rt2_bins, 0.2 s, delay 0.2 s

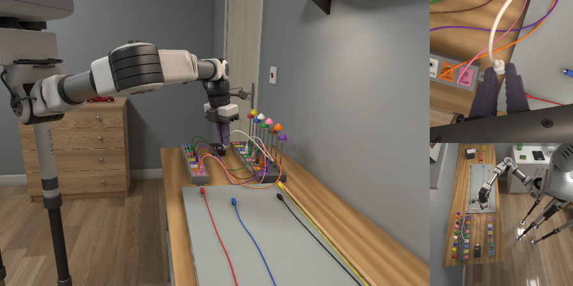R 685 257 163, 13 12 -98, 77 -63 2, 11. Base. Camera 837 -734 442, -18 95 -28, 98 19 3

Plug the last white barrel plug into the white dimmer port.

0 97 153 119 151 100 93 255 128 128 128
